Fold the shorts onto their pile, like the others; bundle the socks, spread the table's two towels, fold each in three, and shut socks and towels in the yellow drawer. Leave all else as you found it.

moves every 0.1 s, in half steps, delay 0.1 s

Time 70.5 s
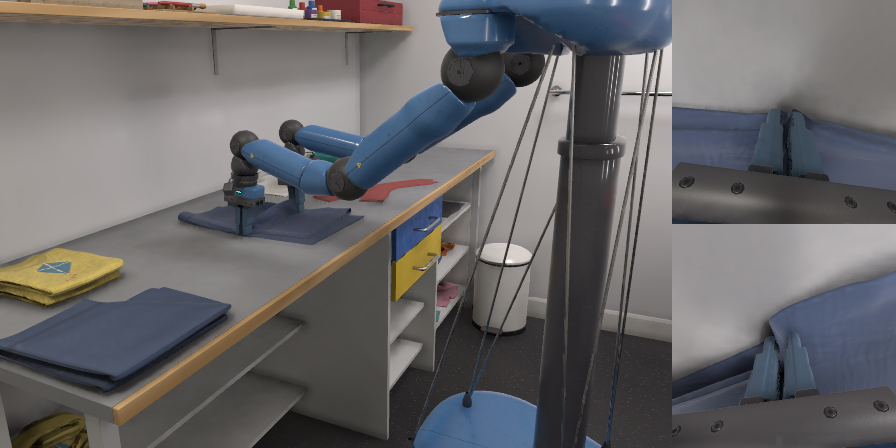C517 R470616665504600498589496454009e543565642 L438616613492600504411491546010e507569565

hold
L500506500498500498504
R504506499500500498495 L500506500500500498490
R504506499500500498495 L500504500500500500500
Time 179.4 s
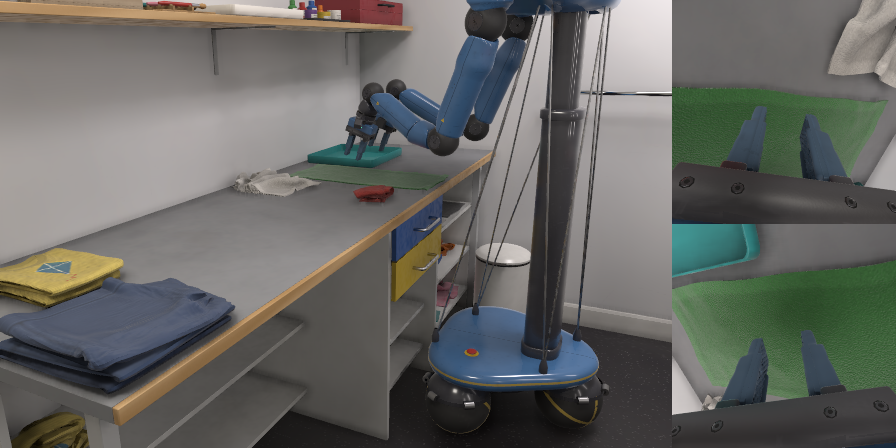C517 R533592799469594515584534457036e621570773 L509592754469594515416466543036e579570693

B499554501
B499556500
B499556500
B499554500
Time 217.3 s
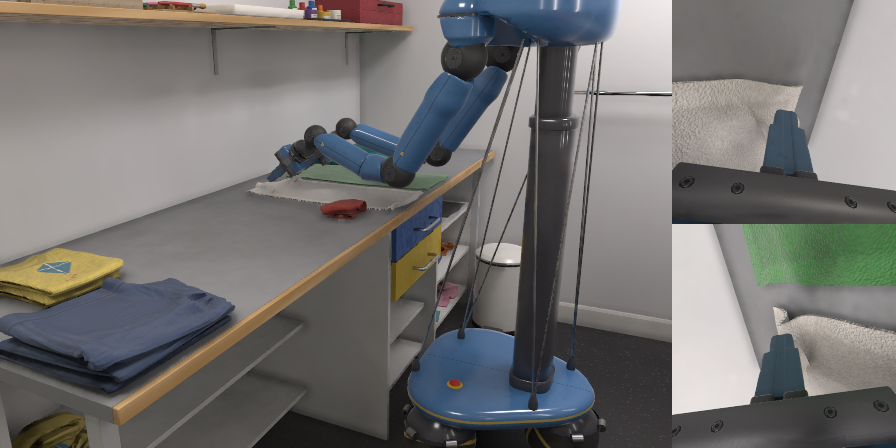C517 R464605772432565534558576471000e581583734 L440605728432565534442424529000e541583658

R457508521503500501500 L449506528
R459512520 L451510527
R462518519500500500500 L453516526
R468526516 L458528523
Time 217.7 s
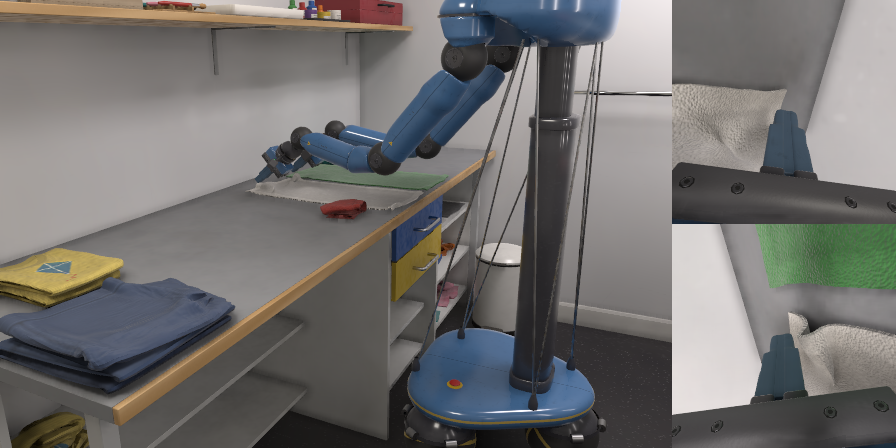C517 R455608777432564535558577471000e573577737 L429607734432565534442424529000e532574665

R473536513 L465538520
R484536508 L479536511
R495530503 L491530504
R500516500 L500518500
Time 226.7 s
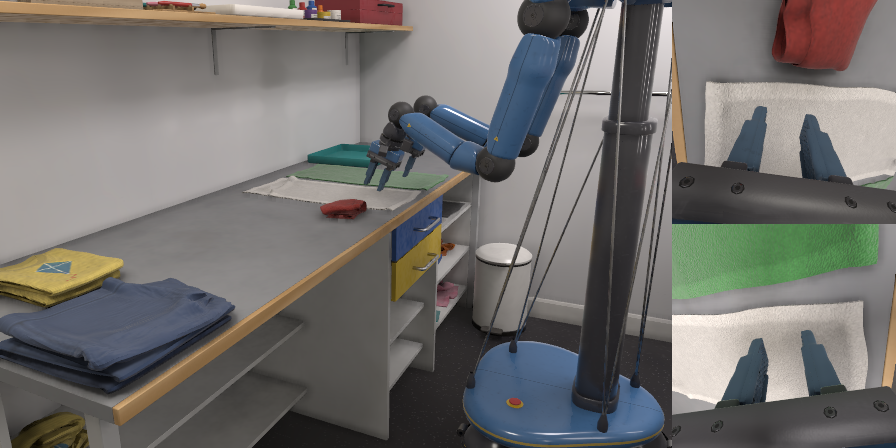C517 R553603725471595514584532457036e645572702 L529603677471595515415468542036e602572617

R540542482487500473500 L541542479487500473500
R538542481488500475500 L538542481488500475500
R530534485490500480500 L529534486490500480500
R521524489493500486500 L521524489493500486500
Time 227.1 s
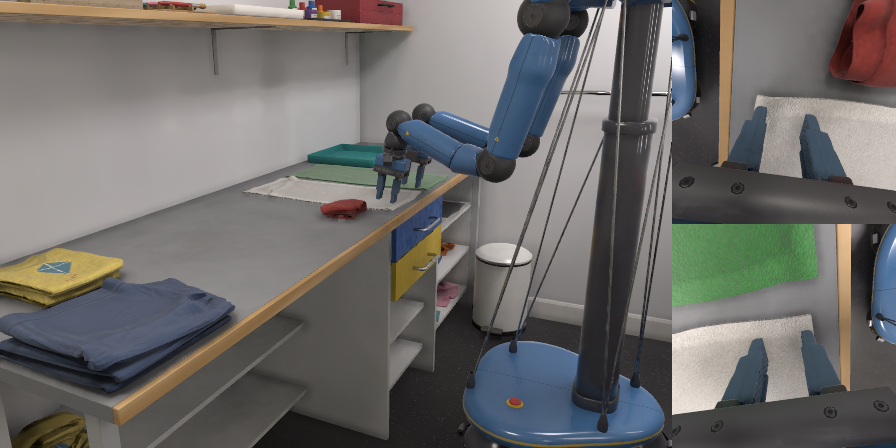C517 R561612721489599505589512455036e644572702 L537612673489599505411488544036e601572617

R511512495496500493500 L513512494496500491500
hold
hold
hold
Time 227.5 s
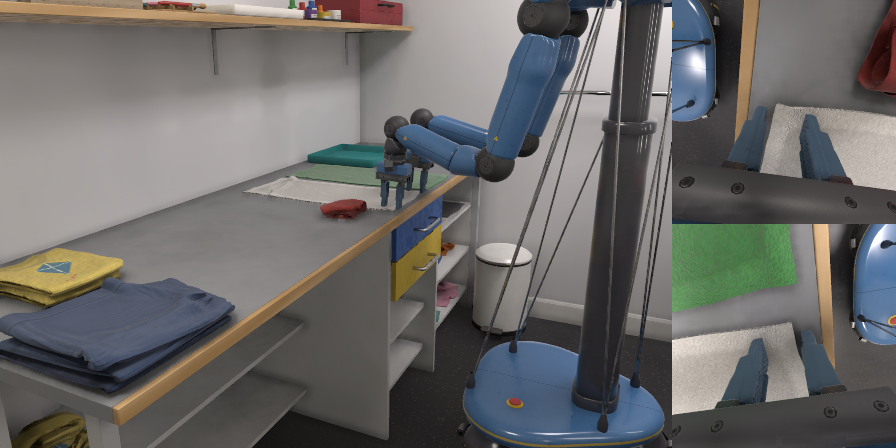C517 R563615720494600503589507455036e644572702 L539615672494600503411494545036e601572618

hold
hold
L501498502
hold
L500498500
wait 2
R500506500 L500506500
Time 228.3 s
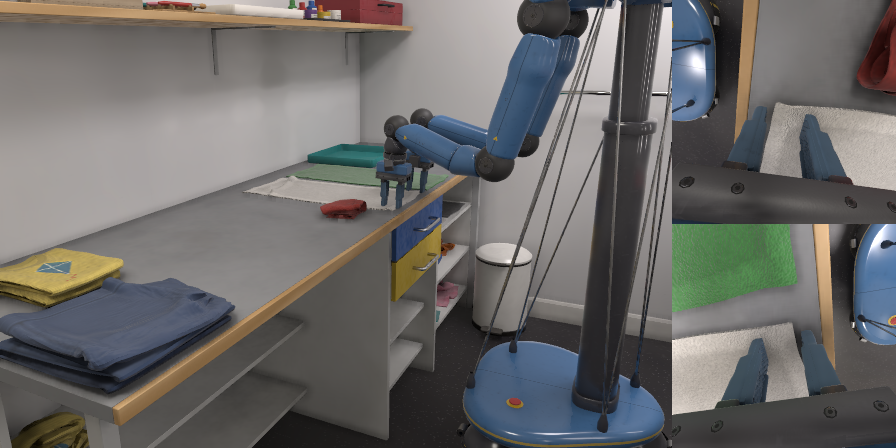C517 R563615720494600503589507455036e644572702 L539615672494600503411494545036e601572618

R501512502 L501512502
R501512502 L501512502
R501510502 L498510501
R500508500 L500508500
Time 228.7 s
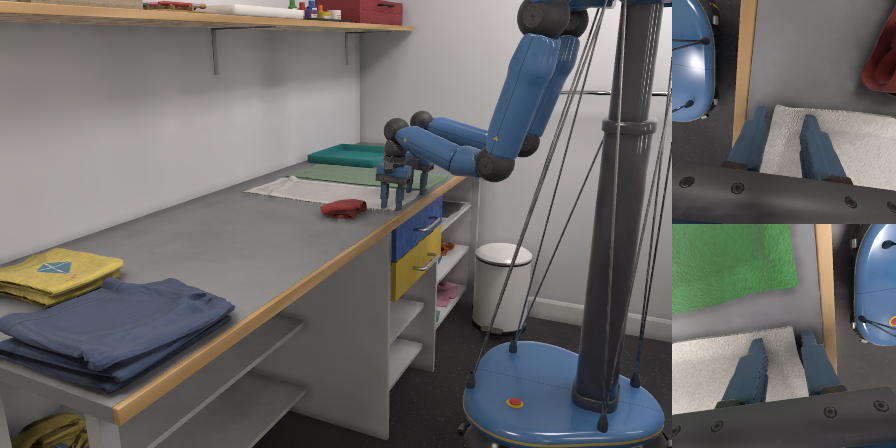C517 R563617720494600503589507455035e644572702 L539617672494600503411494545036e601572618

hold
R500506500499500498500
hold
R500506500499500498494 L500504500500500500494
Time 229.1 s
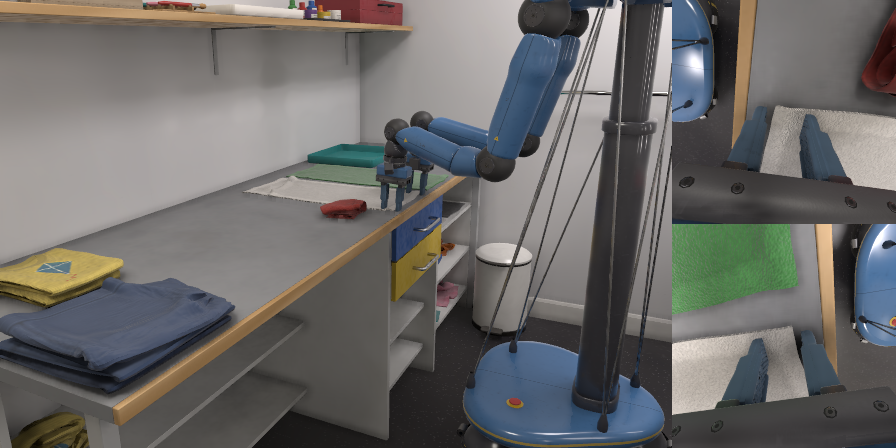C517 R563617720494600503589507455035e644572703 L539617672494600503411493545036e601572618

R496506502500500500500 L496504502
R495506503501500502487 L493504504501500502486
R491506504502500504500 L491504504
R487506506502500504479 L491504504502500504480
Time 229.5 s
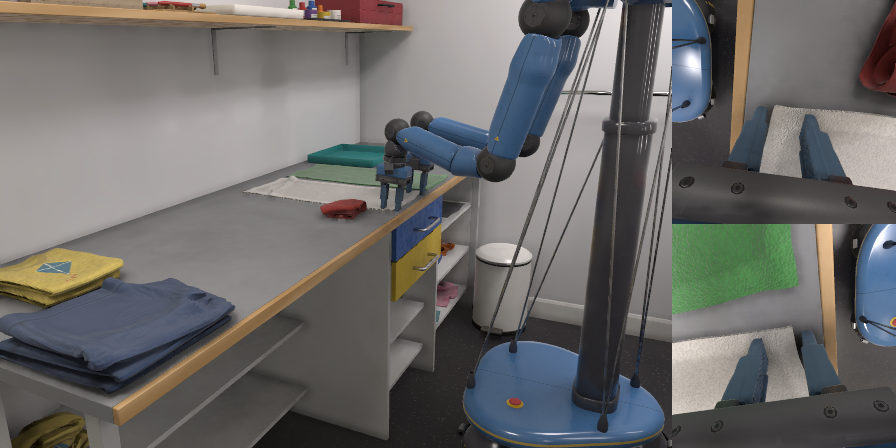C517 R563617720492600504589509455026e644572702 L538617673492600504411491544022e601572618

R490506507502500504500 L493504504502500504500
R496506504503500505493 L493504504503500505493
R493506504504500509500 L491504504504500507500
R495506503504500509500 L495504503504502509500
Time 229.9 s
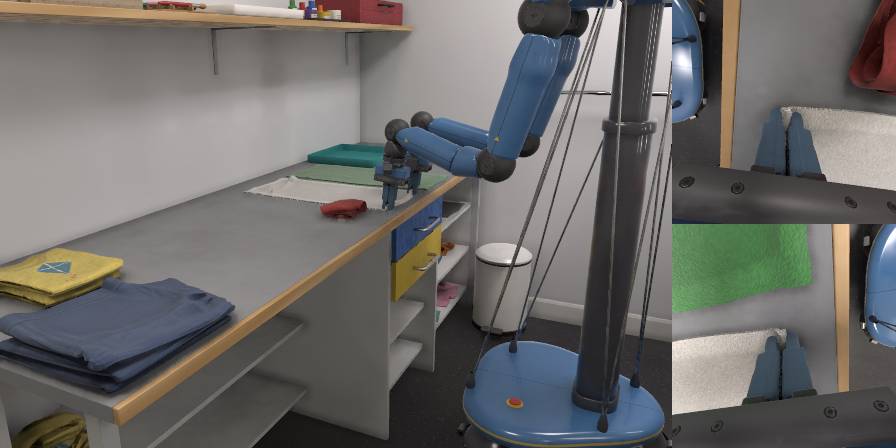C517 R561617721488599506588514455007e645572702 L537617673488599506411487544007e602572617

L495504503
L496504502501500502500
hold
R496504502500500500495
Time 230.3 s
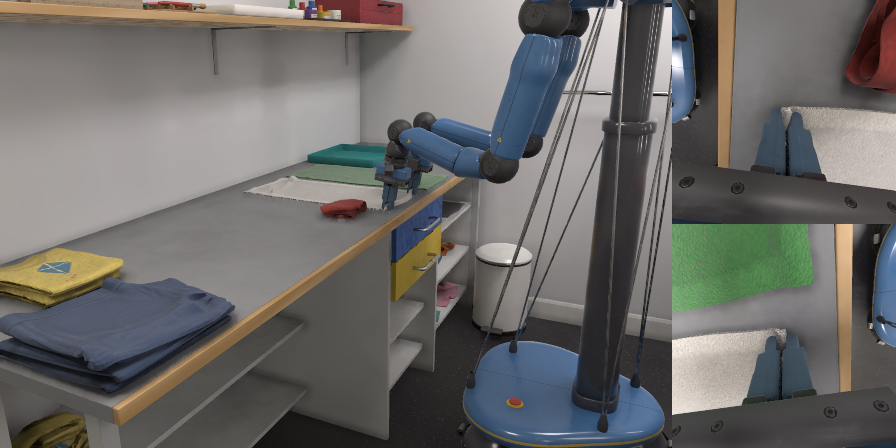C517 R561617721485599507588516456007e646573702 L537617674485599508412483544007e603573616

hold
R498506501
hold
hold
hold
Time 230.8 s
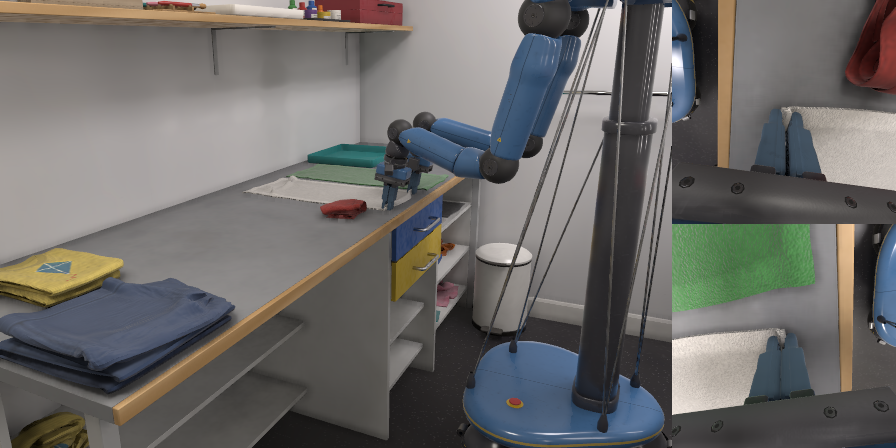C517 R560617722485599507588517456004e646573702 L537617674485599508412483544007e603573616

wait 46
R504494498501500502500 L504494498501500502500
R511482495 L509480496
R520468490502500504500 L518466491502500504500
R527456487504500507500 L527456487504500507495
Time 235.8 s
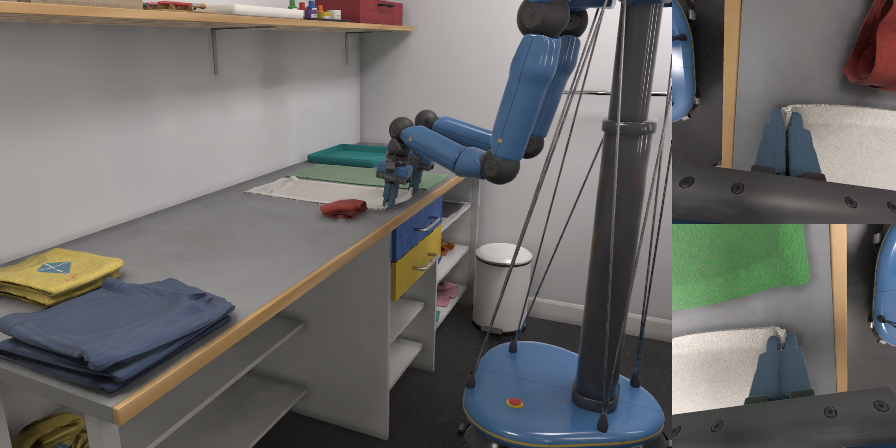C517 R562613721484598508588518456004e649573701 L538613673484598508412482544007e605573615

R532452484504500509500 L532452484504500509500
R534454483505500511500 L534454483505500511500
R534458483506500513500 L536458482506500513500
R536462482506500513500 L536462482506500513500
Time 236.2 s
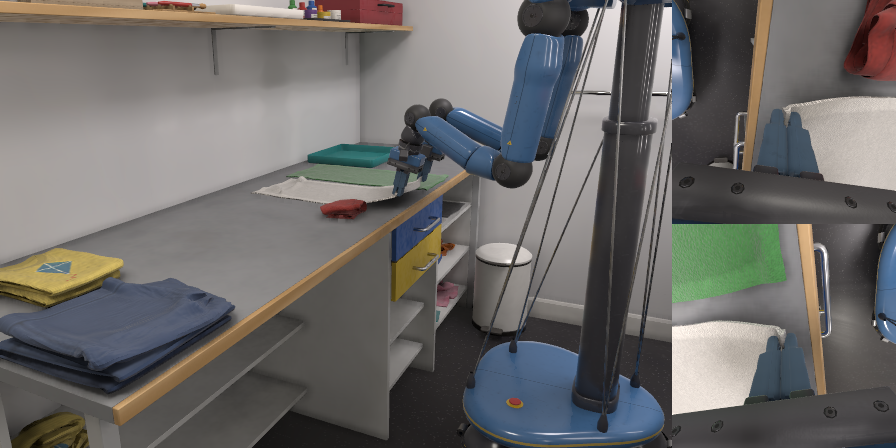C517 R570603717476596512586527457004e658575699 L546603669476596513414473543004e612575608

R537462484506500513500 L536462482506500513500
R538462481506500513500 L538462481506500513500
R539462480506500513500 L538464481506500513500
R539464480506500513500 L538464481506500513500
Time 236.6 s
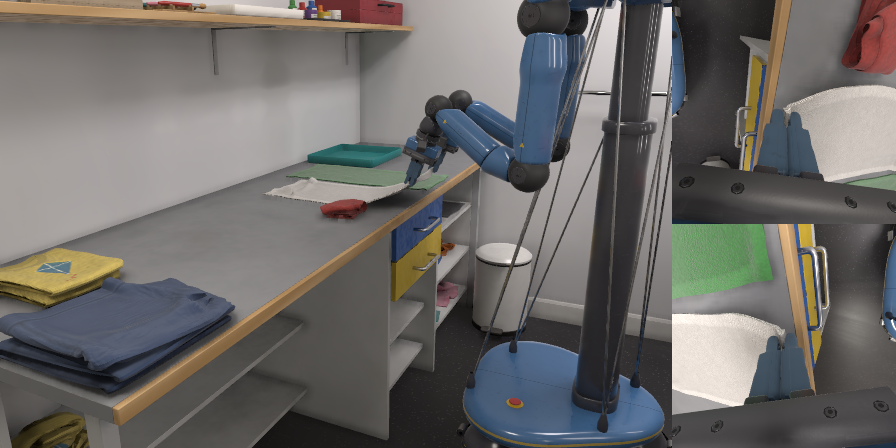C517 R578594713467593516583537458004e669575697 L554594665467593517417463542004e620575600

R538466481506500513500 L538464481505500511500
R538466481505500511500 L538466481505500511500
R530472485504500509500 L532474484504500509500
R521482489504500507500 L523482488504500507500
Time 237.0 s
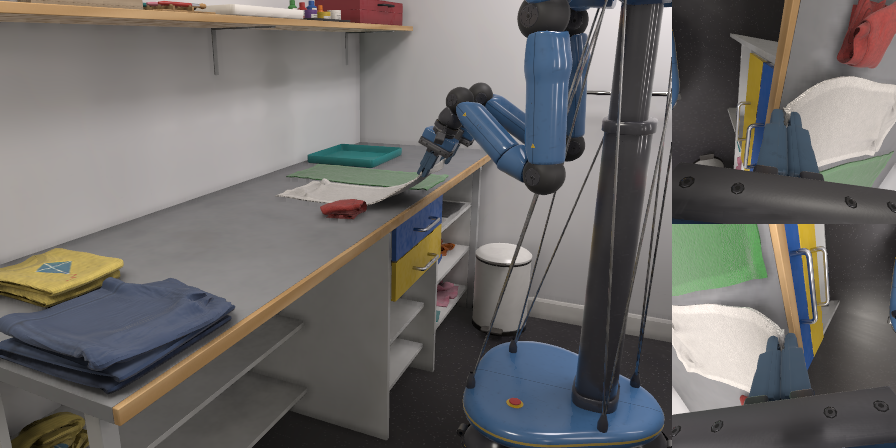C517 R586587709459589520579546460004e679575698 L562587661460589521420455540004e626575592

R511492495 L511490495
R504498498
hold
hold
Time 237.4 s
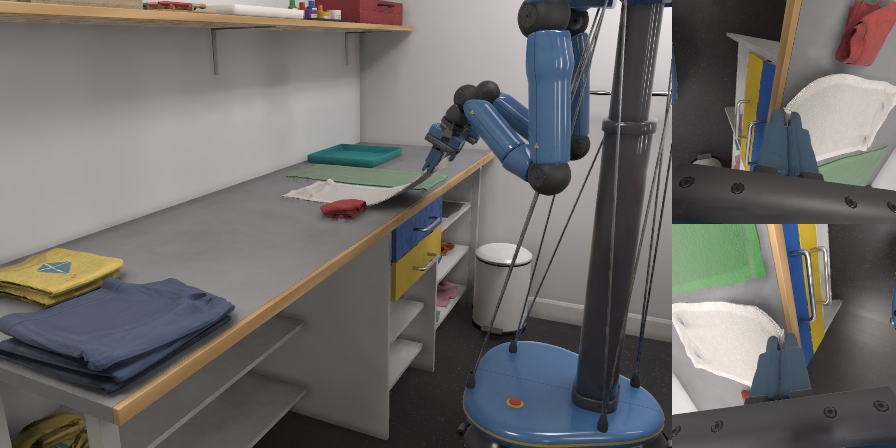C517 R588586708458588521579547460004e681574698 L563586660459588521421453540004e627574591

hold
hold
hold
hold
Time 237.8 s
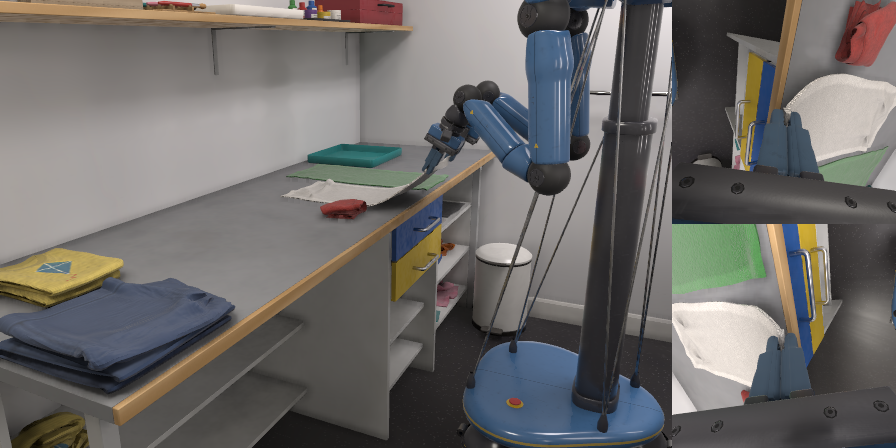C517 R588586708458588521579547460004e681574698 L563586660459588521421453540004e627574591

B503500500
B509500500
B517500500
B525500500
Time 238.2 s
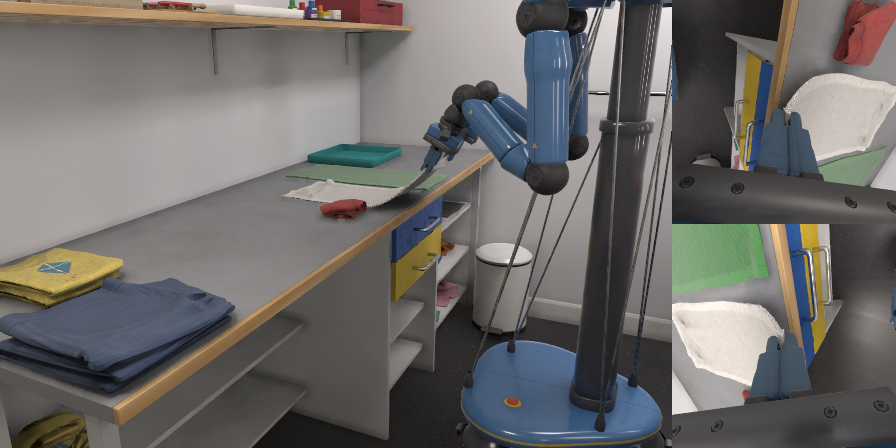C517 R585586709458588521579547460004e678574700 L561586661458588521421453540004e623574592

B531500501
B535500501
B537500501
B539501500
